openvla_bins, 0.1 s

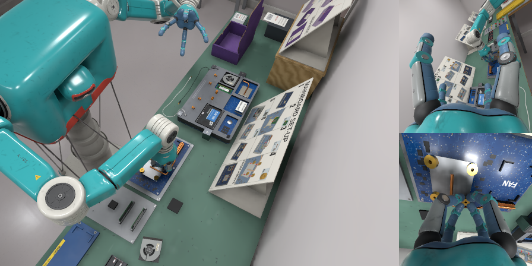R -119 106 910, -8 53 84, 89 -35 30, 9, tips 0 -11 123, 11 0 123, 0 12 123, -11 0 123. L -51 -312 856, -7 87 -49, -99 -12 -7, 126, tips 0 73 123, 73 0 123, 0 -73 123, -73 0 123. Base. Camera 866, 8 -54 -84

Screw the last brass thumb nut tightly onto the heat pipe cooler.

128 128 129 124 152 165 0 128 128 128 128 128 128 128 128 128 128 128 128 128 128 128 128 128 128 255 128 128 128 128 128 128 128 128 128 128 128 128 128 128 128
